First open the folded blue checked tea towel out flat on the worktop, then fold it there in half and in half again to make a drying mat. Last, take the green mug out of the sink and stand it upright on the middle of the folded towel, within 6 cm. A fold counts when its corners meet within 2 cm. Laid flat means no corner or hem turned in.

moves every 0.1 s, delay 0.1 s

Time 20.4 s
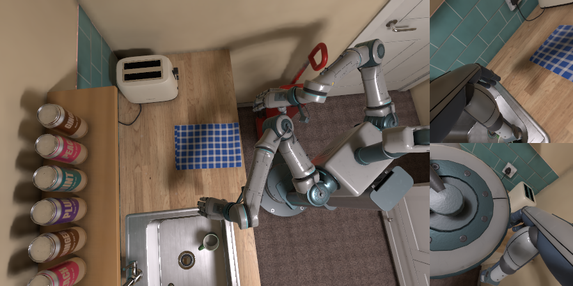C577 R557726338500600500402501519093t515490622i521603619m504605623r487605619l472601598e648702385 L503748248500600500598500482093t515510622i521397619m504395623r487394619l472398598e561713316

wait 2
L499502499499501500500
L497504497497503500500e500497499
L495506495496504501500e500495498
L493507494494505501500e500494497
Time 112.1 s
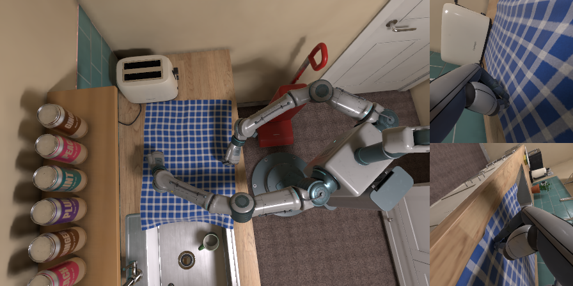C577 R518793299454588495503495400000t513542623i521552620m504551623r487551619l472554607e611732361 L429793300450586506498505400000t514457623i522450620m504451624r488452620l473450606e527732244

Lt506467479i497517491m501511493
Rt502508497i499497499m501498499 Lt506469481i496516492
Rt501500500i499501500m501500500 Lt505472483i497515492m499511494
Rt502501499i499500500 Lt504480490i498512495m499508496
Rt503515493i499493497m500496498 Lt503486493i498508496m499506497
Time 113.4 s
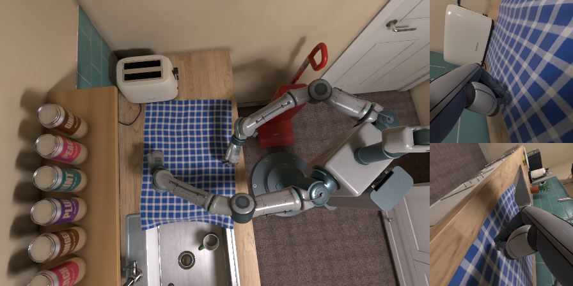C577 R517790299454589494503495400000t513546621i521550620m504551623r487551619l472554607e612736362 L429790300450587506498505400000t515453621i524451619m506450624r488451620l473449606e528731244

R499499500498506493500t502471502i501528504m500531501r499527502l498529499 L509497500499499493500t501532503i501471504m499466503r499469502l497472500
R498498500497507492500t501462501i501533503m499539501r500535499l500531498 L510496501499499492500t501535500i499469502m500465499r500468500l499470498
R498499501497507492500t500464501i499524501m500526499r501525498 L510496501499499492500t500526498i499475499m500476497r501478498l502476496
R498499501497507493500i499516499m501512498l501512497 L510497500499499492500m500490497r501492498
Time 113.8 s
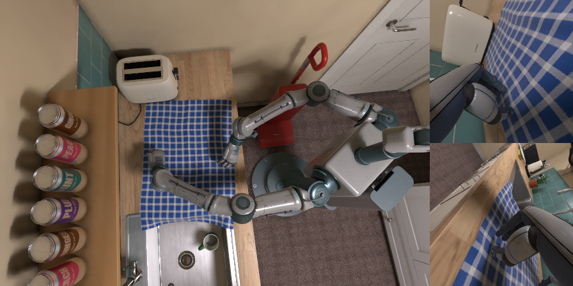C577 R517790299462592495494493400035t515525623i522574624m503577625r486576621l470578607e611738361 L433789301458591504499504400044t515481625i523424624m504420626r487423622l469423608e528730244

R498499500497507493500t500492499m501504498r501505499l501506498 L510497500500499492500r500493498l502493498
R498498500497507492500 L509497501500499492500t501502499
R498499501498507492500l501502499 L509497501499499492500t500501500r500495499
R498499501498507493500i500501500 L510497501499500492500
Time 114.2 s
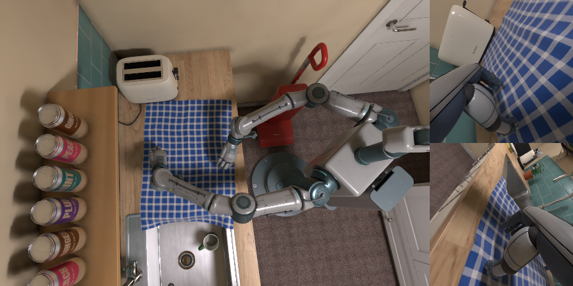C577 R517790299473596494483489402069t515506622i521589623m504590623r488590619l471590604e610737358 L437788301469595503501503400070t515494622i521410623m504410623r487411620l472410604e528728244

R498499501497507493500 L510496501500499492500
R498499501497506492500 L510496501500499492500
R498499501497506492500 L510497500500499492500
R498499501498507493500 L509498500499499492500
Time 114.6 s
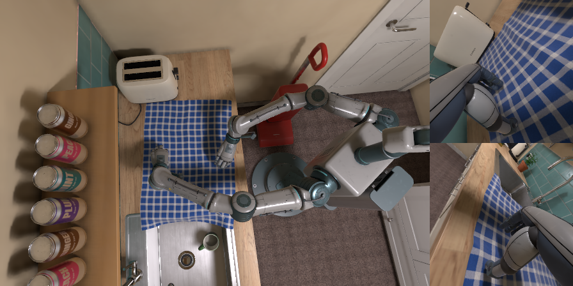C577 R516789299483598493472488405070t514505622i521590623m504590623r488591619l472591604e608737355 L442786301480598502503502400070t515495622i521410623m504410623r487409619l472409604e528727245

R499501500498506494500 L507498501499500493500
R500505500 L504499501
R500508501
R499508500
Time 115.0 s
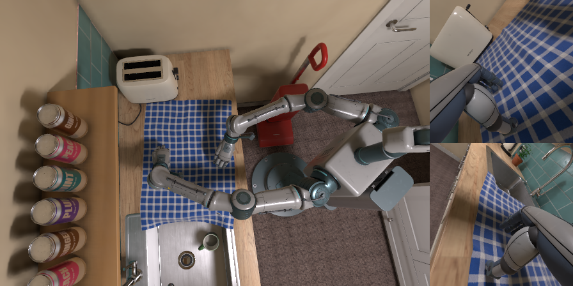C577 R516790299491599491463488408070t514505622i521590623m504590623r488591619l472591604e607737353 L445786301489599500503501400070t515495622i521410623m504410623r487409619l472409604e527727247

R500506500
R500503500
Rt501500500
hold
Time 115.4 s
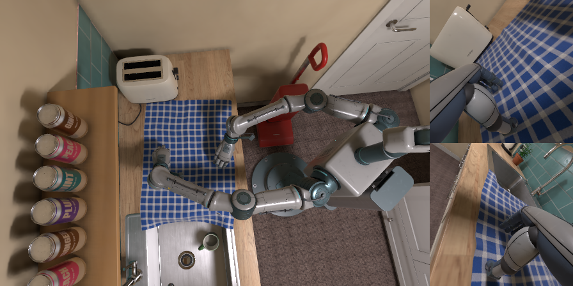C577 R516792300491599491463488408070t514506622i521590623m504590623r488591619l472591604e607738352 L446785301489599501503501400070t515495622i521410623m504410623r487409619l472409604e527727247

hold
Rt501499500
R501503500 L500500500
R506503499500496500500t502499500
R512503499500492500500
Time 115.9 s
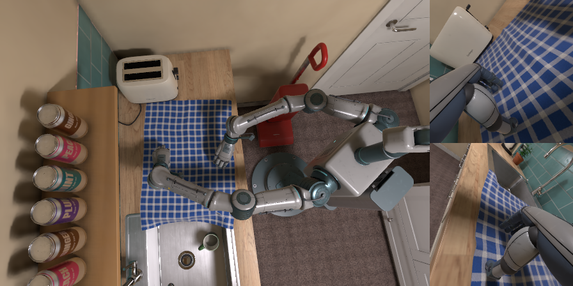C577 R516792300491599491463488408070t514506622i521590623m504590623r488591619l472591604e607738352 L446785301489599501503501400070t515495622i521410623m504410623r487409619l472409604e527727247

R515503499500491500500t503498501
R516503500500490500500
R516503500500490499500t504498501
R516503500501490499500
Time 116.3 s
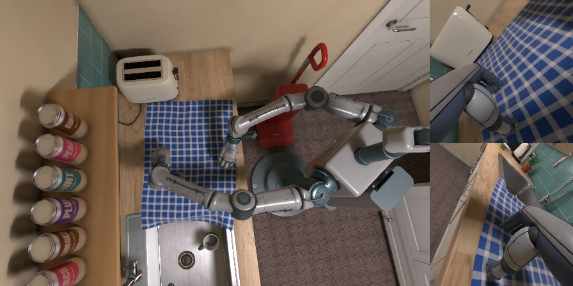C577 R522792299492599491475490404070t513506622i521590623m504590623r488591619l472591604e608737355 L446785301489599501503501400070t515495622i521410623m504410623r487409619l472409604e527727247

R516503500501490499500t505498500
R516503500500490500500e503505508
R517503500500490500500t505498500e504505509
R516503500500491499500e504503507
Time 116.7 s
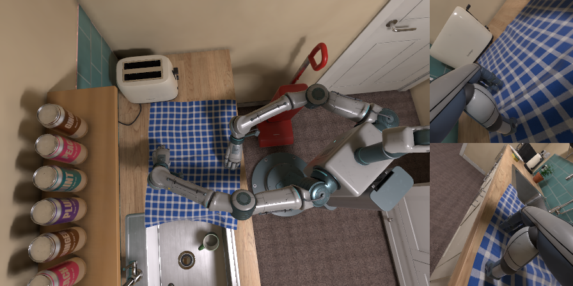C577 R529792299493599492490492401070t514505622i521590623m504590623r488591619l472591604e610738358 L446786301489599501503501400070t515495622i521410623m504410623r487409619l472409604e527727247

R511503500500494499500e502503504
Rt504499501
hold
Rt504500501
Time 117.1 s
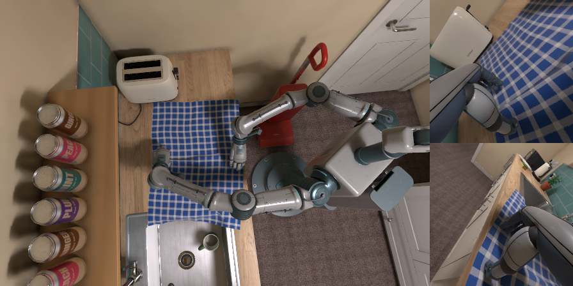C577 R533792299494600493499493400071t515504622i521590623m504590623r488591619l472591604e610738360 L446785301489599501503501400070t515495622i521410623m504410623r487409619l472409604e527727247

hold
hold
R500500501 L497506500500501501500
R500497500t504501500 L495512500500503502500
R496498498503501501500 L496514500500503501500
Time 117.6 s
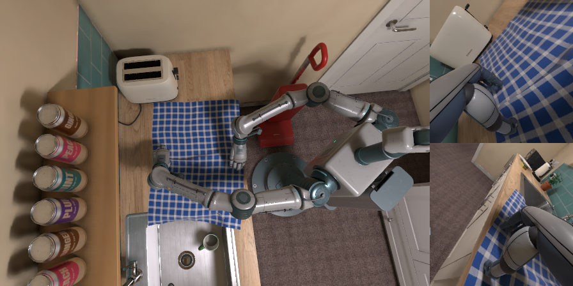C577 R533792299495600493499493400071t517504623i521590623m504590623r488591619l472591604e610738360 L445787301488599501502501400070t515495622i521410623m504410623r487409619l472409604e527728248

R493500496507501502500t499501500 L498513500
R495504496506501501500t497500500 L500511499
R498506498t496500500 L500508499
R499504501 L500504500
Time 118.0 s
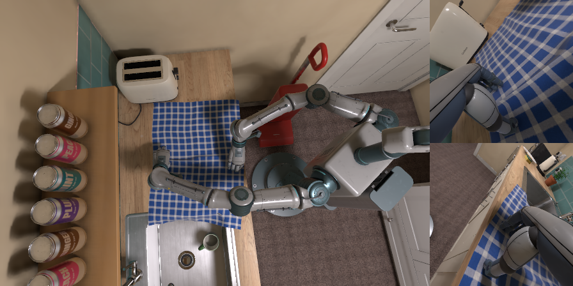C577 R531793298494600500497500400070t517505622i521590623m504591623r488591619l472591604e609736357 L444792301488599501500501400070t515495622i521410623m504410623r487409619l472409604e526731250

hold
hold
R500502500 L499501500
Rt499500499
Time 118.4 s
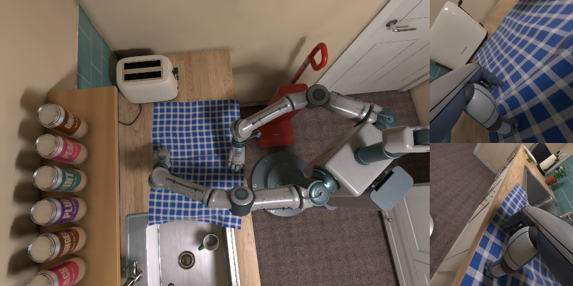C577 R531793298493600500497500400070t515505622i521590623m504591623r488591619l472591604e609736356 L444793301488599501500501400070t515495622i521410623m504410623r487409619l472409604e526732250

Rt499505499i500495500m500495500r500495500l500496501 Lt500493499i500505500m500505499r500506500l500504501
Rt500504500 Lt500493500
Ri500494500m500495500r500495500 Lt500494500i500506500m500505500l500503501
Rt500503500i500493500m500495500r500495500l500501500 Li500506500m500505500r500505500l500499500
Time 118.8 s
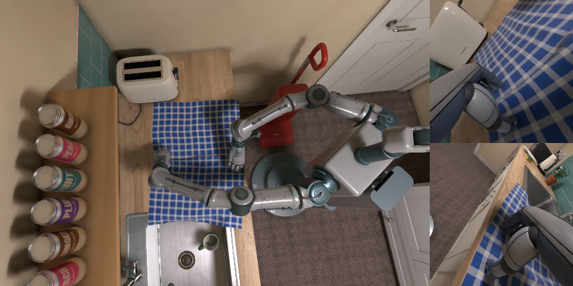C577 R531793298493600500497500400064t515507622i521586623m504586623r488587619l472587605e609736356 L444793301488599501500501400062t515491622i521415623m504414622r487414619l472413605e526732251

Ri500493500m500495500r500495500 Li500507500m500505500r500505500
Rt501504500i500493500m500495500r500495500 Li500507500m500505500r500505500l500501500
Rt501504500i500494500m500495500r500495500l501497501 Lt500496500i500506500m500505500r500505500l500503501
Ri500495500m500495500r500495500l501496501 Lt500495500i500505500m500505500r500505500
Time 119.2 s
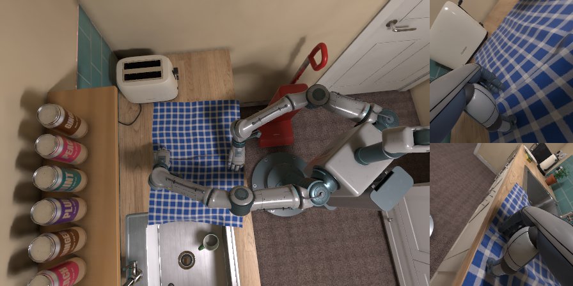C577 R531793298493600500497500400055t515510622i521578623m504581623r488581619l472589604e609736356 L444793301488599501500501400054t515490622i521422623m504420623r487420619l472413605e526732251

Rt500504500i500495500m500495500r500495500l500496501 Lt500495500i500505500m500505500r500505500l500501500
Rt500504500i500496500m500495500r500495500l500496501 Lt501495500i500504500m500505500r500505500l500503501
Rt500504500i500496500m500495500r500495500l500499500 Lt501495500i500504500m500505500r500505500
Rt500504500i500497500m500495500r500495500 Lt501495500i500504500m500505500r500505500l500501500
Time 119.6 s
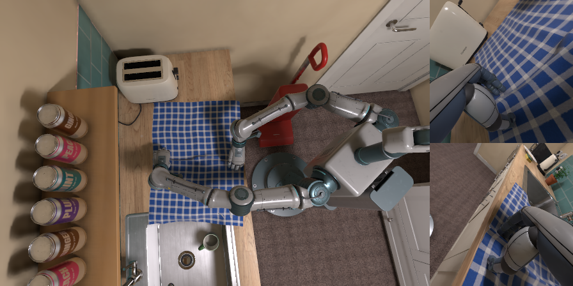C577 R531793298493600500497500400045t515514622i521573623m504575623r488575619l472584606e609736356 L444793301488599501500501400044t515486622i521428623m504426623r487426619l472416606e526732251

Rt500504500i500497500m500495500r500495500 Lt500495500i500504500m500505500r500505500l500503501
Rt500505500i500496500m500495500r500495500l500501500 Lt500495499i500504500m500504500r500505500l500504501
Rm500495500r500495500l500502500 Lt500494499i500504500m500504500r500505500l500505501
Rt501505500i500496500m500495500r500495500 Lt500494500i500504500m500504500r500505500l501505501
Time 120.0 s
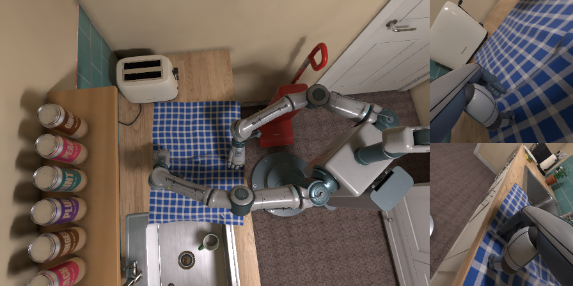C577 R531793298493600500497500400037t514517622i521569623m504569623r488569619l472584606e609736356 L444793301488599501500501400035t515482622i521433623m504432623r487432619l472419607e526732251

Rt501505500i500496500m500495500r500495500l500498501 Lt500495500i500504500m500504500r500505500l501505501
Rt501505500i500496500m500495500r500495500l500496501 Lt500495500i500504499m500505500r500505500l500505501
Rt501505500i500496500m500495500r500495500l500496501 Lt500494500i500505499m500504500r500505500l500505500
Rt500505500i500495499m500495500r500495500l500496501 Lm500505500r500505500l500505500
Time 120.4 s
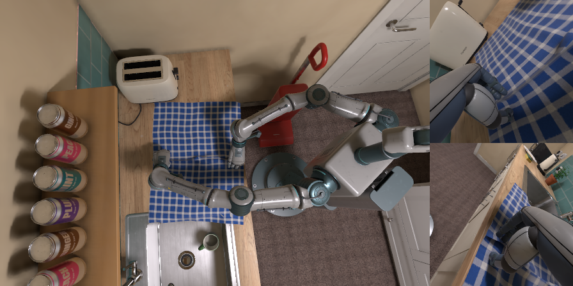C577 R531793298493600500497500400028t515521622i521565623m504563623r488563619l472583606e609736356 L444793301488599501500501400025t514477622i521438623m504437623r487438619l472425608e526732251

Rt500505500i500495499m500495500r500495500 Lt501494500i500501500m500505500r500505500l500505500
Rt500505500m500495500r500495500l500497501 Lt501494500r500505500l500507500
Rt501499500m500495500r500495500l500496501 Lt501494500m500505500r500505500l500506500
Rm500495500r500495500l500495501 Lt500494500i500501500m500505500r500505500l500505500
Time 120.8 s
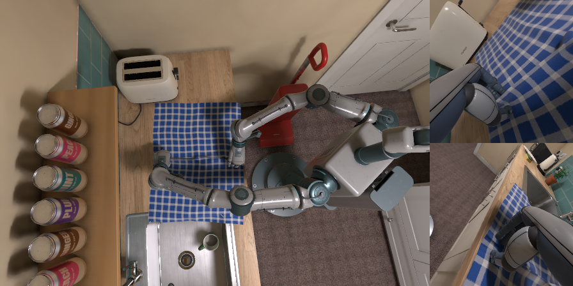C577 R531793298493600500497500400019t514524622i521560622m504557623r488557619l472579607e609736357 L444793301488599501500501400016t515472622i521439622m504442623r487444619l472433608e526732250

Rm500495500r500495500l500495501 Lt500494500i500499500m500505500r500505500l500504500
Rm500495500r500495500l500494500 Lt500493500i500497501m500505500r500505500l500504500
Ri500502501m500494500r500495500 Lt500493500m500505500r500505500l500504500
Rt501503500i500504501m500499499r500501500l501493500 Lt500493499m500505500l500504500
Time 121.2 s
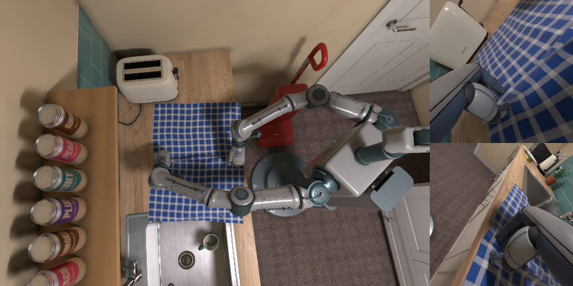C577 R531793298493600500497500400018t514523622i521560622m504552623r488551619l472572608e609736356 L444793301488599501500501400009t515466623i521438623m504447623r487450619l472438608e526732250

Rt502516497i500497500m500497498l500484499 Lt501492499m500505500l500504500
Rt503528491i500488497m500494496r500502500l500483499 Lt501492499i500499500l500504500
Rt504534486i500482494m501490495r500499500 Lt501492499l500505499
Rt503526488i499484494m501489496r500496500l501492499 Lt500491499l500505499
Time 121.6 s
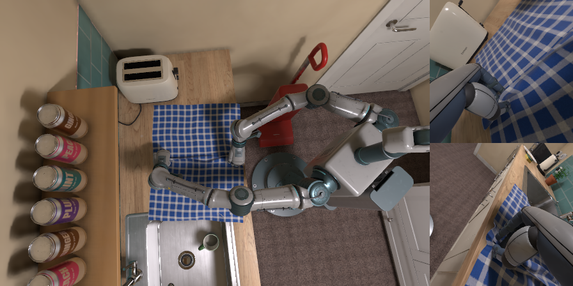C577 R531793298493600500497500400001t516536619i521556621m504549622r488552619l472556607e609736357 L444793301488599501500501400005t515463623i521436623m504450624r487452619l472443608e526731250

Rt502523489 Lt502485494i500507499m501506497r500498500l500505499
Rt502523489i499487495 Lt504473486i499515496m501510494r500499500l500504499
Ri500486495 Lt505465479i499520494m502513493
Rt502524488l500499500 Lr500501500
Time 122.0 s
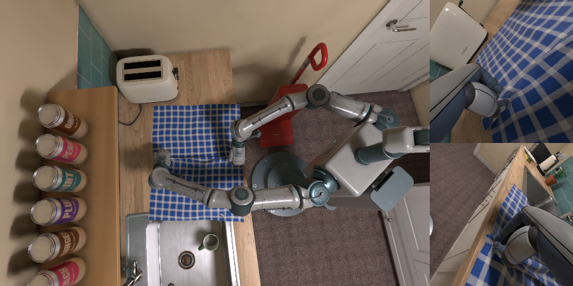C577 R531793298493600500497500400000t517540619i520554621m505547623r488548619l472551606e609736357 L444792301488599501500501400000t517458622i521442622m502450624r487451619l472449606e526731250

Rt502525488i500485494 Lt503470482
Rt502525487
Ri500484493 Lm503511494
Rt502526486i498483493
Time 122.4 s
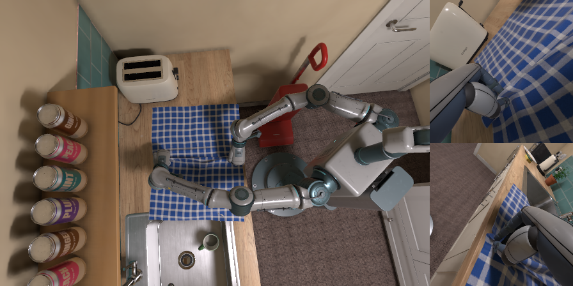C577 R531793298493600500497500400000t517540619i522553621m504548623r488548619l472550606e609736357 L444793301488599501500501400000t517456621i521442622m502451624r487452619l472450606e526731250

Rt502526486
Rt502527486
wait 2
R499501500i496484493 L499502499
R500498500500500500500 L499499500500500500500
R500491501500500501500 L500492501500500502500
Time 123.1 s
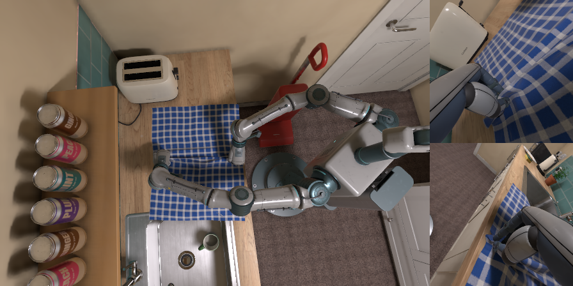C577 R531793298493600500497500400000t517541620i523552620m504548623r488548619l472550606e609736356 L444792301488599501500501400000t518456621i521442622m505450624r487452619l472450606e526731250

R501482503501500503500t503527485 L501482503501500504500t502470482
R502468506501501505500 L502468506501500507500
R503458509502501506500 L503458508501499509500
R503454512502501506500e511476514 L504454511501499510500
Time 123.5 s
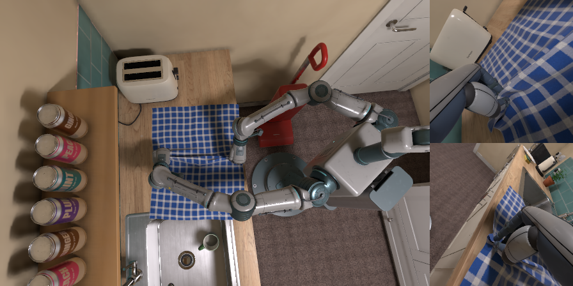C577 R531785300489599501497501400000t516541620i523552620m504548623r488548619l472550606e611731360 L444785302482598502500502400000t518456621i521442622m505450624r487452619l472450606e528726245

R503454513502501506500e512477513 L503455513501500511500
R502455516502501506500e513478512 L501457515501500511500
R501457518502501507500 L501458517501499511500
R501458521502501507500 L501457520501499511500
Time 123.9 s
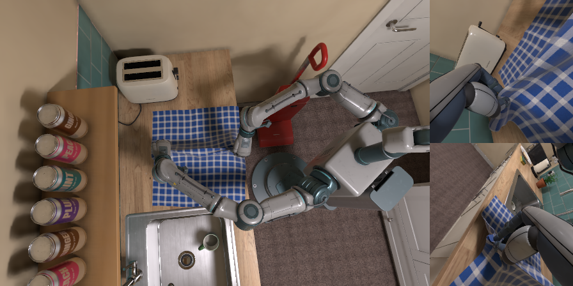C577 R532765306479598505495504400000t516541620i523552620m504548623r488548619l472550606e616720365 L445765308466594503500504400000t518456621i521442622m505450624r487452619l472450606e531718238

R502458523502500506500 L501458522501500511500
R501461525501501506500 L501462523501500512500e502488504
R500463527502501507500 L500464526502500512500
R500464530502501507500 L499465528502499512500
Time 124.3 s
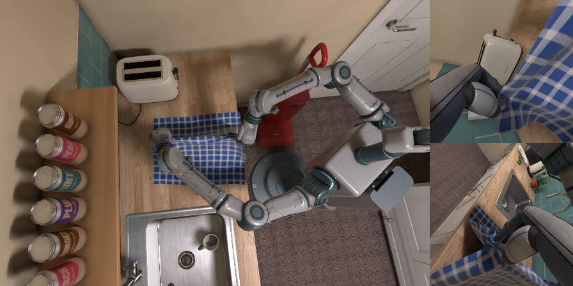C577 R532747316469595508493506400000t516542620i523552620m504548623r488548619l472550606e622712370 L445746317450587505500505400000t518456621i521442622m505450624r487452619l472450606e534712238

R500466531502501507500e512492509 L499466530501499512500
R500468534502501507500t504524487e511495509 L500468532501500511500
R499469536502501507500i497485493e510494507 L499469534501500512500
R498471538502501507500e510494506 L498472535501500512500
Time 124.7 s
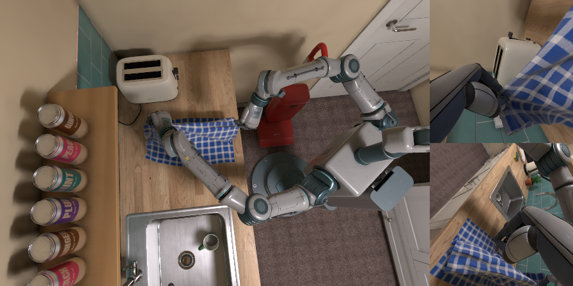C577 R532731329459591511491508401000t515545619i522551620m505545622r488548619l472550606e628708374 L444731330436577506500508400000t518456621i521442622m505450624r487452619l472450606e535705245

R498473539502501507500t502510496i498492497m500500498r500502500l500502500e509496506 L498474536502500511500
R499476541502501506500t502509496i498492497m500501498r500503500l500504501e507497505 L499476538502499511500
R499478542502501505500t502511495i498491496m500500498e505498503 L499478539501499510500
R498480542502501504500t504521489i498486494m500495497 L497479539500500507500m500512493
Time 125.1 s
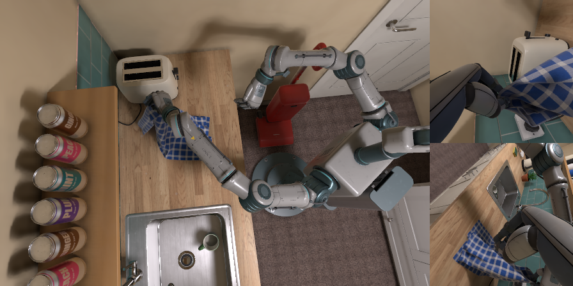C577 R531719347451586514489510401000t515545619i522552620m504548622r488550619l472551606e632706376 L443719346424565507499510401000t518456621i521442622m505450624r487452619l472450606e536700256

R497482540t502512494i498490496m500497499 L496482537500500504500
R498489524t501502499i500494498m500499500 L498490524
R499496508t501495501i503498499m500502501
Rt500495501
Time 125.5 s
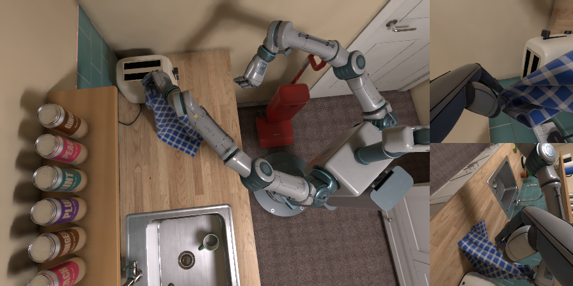C577 R530712363448584516488511401000t514545619i521553621m504548622r488551619l472554607e631705374 L443712361420560507499510401000t518456621i521442622m503452623r487452619l472450606e538700272

hold
hold
R500501501
Rt500499502i500510503m500501501 L500501502
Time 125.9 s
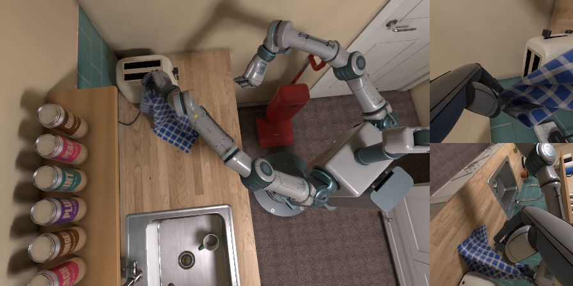C577 R530712362448584516488511401000t515541620i522552620m504550623r488551619l472554607e631704374 L443712360420560507499510401000t518456621i521442622m503452623r487452619l472450606e538700272

Ri500509503
Rt500500501i499507502m500501500
Rt500503500i499500500
Ri499496499
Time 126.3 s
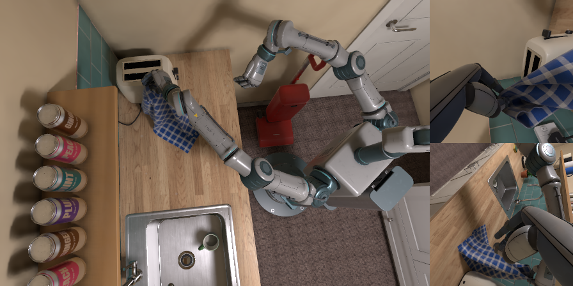C577 R530712362448584516488511401001t514540622i522561622m504551623r488551619l472554607e631704374 L443712361420560507499510401000t518456621i521442622m503452623r487452619l472450606e538700273

Rt500503500i500496499 L500500501
Ri500496499
Ri500498500
Ri500502501
